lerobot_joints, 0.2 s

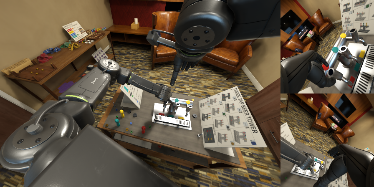R joints 149 9 -111 110 106 -67 94, 407 56 569, 0 0 -100, 100 0 0, 81, tips 13 -10 103, 18 89 104, 3 90 105, -11 90 102, -24 88 86. L joints 80 29 -109 97 37 -57 83, 552 67 218, 0 0 -100, -99 14 0, 23, tips 13 -15 104, 13 -64 105, 5 -36 61, -8 -34 53, -18 -32 48. Torso joints 930. Base. Camera 121 39 775, 56 32 -77, 49 -87 0
{"right_j1.pos": 149.3, "right_j2.pos": 8.6, "right_j3.pos": -111.2, "right_j4.pos": 110.4, "right_j5.pos": 106.0, "right_j6.pos": -66.8, "right_j7.pos": 94.3, "right_grip.pos": 100, "right_thumb_x.pos": 12.5, "right_thumb_y.pos": -10.4, "right_thumb_z.pos": 103.3, "right_index_x.pos": 17.8, "right_index_y.pos": 89.0, "right_index_z.pos": 104.3, "right_middle_x.pos": 3.3, "right_middle_y.pos": 89.6, "right_middle_z.pos": 105.3, "right_ring_x.pos": -10.6, "right_ring_y.pos": 89.9, "right_ring_z.pos": 102.2, "right_little_x.pos": -23.6, "right_little_y.pos": 87.9, "right_little_z.pos": 85.8, "left_j1.pos": 80.4, "left_j2.pos": 29.3, "left_j3.pos": -109.3, "left_j4.pos": 97.3, "left_j5.pos": 37.4, "left_j6.pos": -56.8, "left_j7.pos": 83.2, "left_grip.pos": 28, "left_thumb_x.pos": 13.1, "left_thumb_y.pos": -14.9, "left_thumb_z.pos": 104.4, "left_index_x.pos": 13.0, "left_index_y.pos": -64.1, "left_index_z.pos": 105.0, "left_middle_x.pos": 5.5, "left_middle_y.pos": -36.3, "left_middle_z.pos": 61.5, "left_ring_x.pos": -8.0, "left_ring_y.pos": -34.1, "left_ring_z.pos": 53.1, "left_little_x.pos": -17.6, "left_little_y.pos": -32.0, "left_little_z.pos": 48.3, "t1.pos": 929.6, "forward.pos": 0.0, "left.pos": 0.0, "turn_left.pos": 0.0}

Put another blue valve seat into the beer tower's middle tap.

{"right_j1.pos": 149.3, "right_j2.pos": 8.6, "right_j3.pos": -111.2, "right_j4.pos": 110.4, "right_j5.pos": 106.0, "right_j6.pos": -66.8, "right_j7.pos": 94.3, "right_grip.pos": 100, "right_thumb_x.pos": 12.5, "right_thumb_y.pos": -10.3, "right_thumb_z.pos": 103.3, "right_index_x.pos": 17.8, "right_index_y.pos": 89.0, "right_index_z.pos": 104.3, "right_middle_x.pos": 3.3, "right_middle_y.pos": 89.6, "right_middle_z.pos": 105.3, "right_ring_x.pos": -10.6, "right_ring_y.pos": 89.9, "right_ring_z.pos": 102.2, "right_little_x.pos": -23.6, "right_little_y.pos": 87.8, "right_little_z.pos": 85.8, "left_j1.pos": 82.1, "left_j2.pos": 31.0, "left_j3.pos": -108.6, "left_j4.pos": 100.4, "left_j5.pos": 38.8, "left_j6.pos": -58.5, "left_j7.pos": 82.7, "left_grip.pos": 28, "left_thumb_x.pos": 13.1, "left_thumb_y.pos": -14.9, "left_thumb_z.pos": 104.4, "left_index_x.pos": 13.0, "left_index_y.pos": -64.0, "left_index_z.pos": 105.0, "left_middle_x.pos": 5.5, "left_middle_y.pos": -36.4, "left_middle_z.pos": 61.8, "left_ring_x.pos": -8.0, "left_ring_y.pos": -34.0, "left_ring_z.pos": 54.5, "left_little_x.pos": -17.4, "left_little_y.pos": -32.0, "left_little_z.pos": 48.5, "t1.pos": 929.6, "forward.pos": 0.0, "left.pos": 0.0, "turn_left.pos": 0.0}
